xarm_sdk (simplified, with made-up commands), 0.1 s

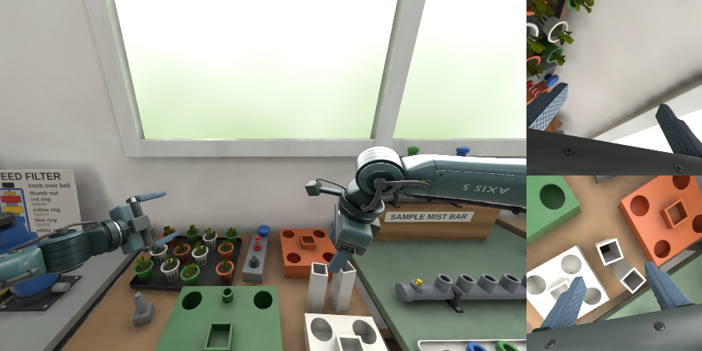R 445 -157 210, 26 10 -96, 93 -31 21, 73. L 578 272 217, 88 -44 -18, 36 36 86, 110. Base. Head 0 20. Camera 122 0 502, 94 0 -34, 0 -100 0
right.set_servo_cartesian([445.1, -156.6, 210.5, 167.5, -10.2, 73.5])
right.set_gripper_position(567)
left.set_servo_cartesian([578.0, 272.2, 216.5, 101.9, 28.2, 69.3])
left.set_gripper_position(850)
base.move(0.0, 0.0, 0.0)
head.move(-0.1, 20.1)

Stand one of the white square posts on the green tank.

right.set_servo_cartesian([454.4, -169.0, 200.0, 170.1, -14.2, 54.4])
right.set_gripper_position(447)
left.set_servo_cartesian([566.0, 265.5, 214.3, 99.7, 13.9, 55.4])
base.move(-0.2, 0.0, 0.0)
head.move(-0.1, 20.2)
